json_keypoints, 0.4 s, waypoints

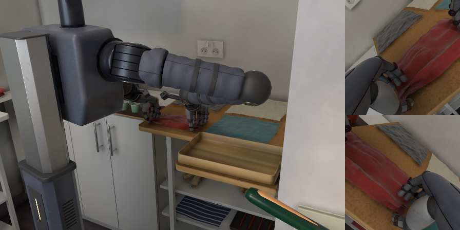R 444 -156 884, 13 9 -99, 93 34 15, 36, tips 15 21 124, 21 73 126, 4 72 125, -13 69 121, -29 72 110. L 404 32 884, 15 -4 -99, -99 0 -15, 36, tips 15 -22 124, 21 -72 125, 4 -72 126, -12 -70 122, -28 -72 110. Base. Camera -543 -867 1421, 71 59 -37, 63 -78 -3
{"right": {"points": [428.8, -167.3, 1002.6, 417.8, -165.7, 879.9, 470.1, -146.8, 888.3], "thumb": [14.7, 21.5, 124.0], "index": [21.1, 73.1, 126.1], "middle": [3.9, 72.1, 125.0], "ring": [-12.7, 69.2, 121.4], "little": [-28.8, 72.0, 109.7]}, "left": {"points": [386.3, 36.7, 1002.8, 377.0, 32.2, 880.0, 431.9, 32.0, 888.5], "thumb": [14.8, -21.8, 124.4], "index": [21.2, -72.3, 125.4], "middle": [3.9, -72.4, 125.6], "ring": [-12.3, -69.8, 121.7], "little": [-27.9, -71.7, 109.7]}, "base": [0.0, 0.0, 0.000]}

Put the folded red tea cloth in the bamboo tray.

{"right": {"points": [406.3, -165.4, 1003.1, 383.8, -174.3, 882.2, 436.3, -153.0, 884.2], "thumb": [14.8, 20.6, 123.8], "index": [21.2, 72.6, 125.6], "middle": [3.9, 72.6, 124.9], "ring": [-12.6, 73.0, 121.3], "little": [-27.5, 74.8, 109.4]}, "left": {"points": [365.7, 26.2, 1004.3, 341.3, 26.1, 883.4, 398.3, 25.7, 885.3], "thumb": [15.2, -21.3, 123.8], "index": [21.1, -72.8, 125.3], "middle": [3.9, -73.0, 125.8], "ring": [-12.7, -73.4, 122.1], "little": [-27.1, -74.9, 108.9]}}
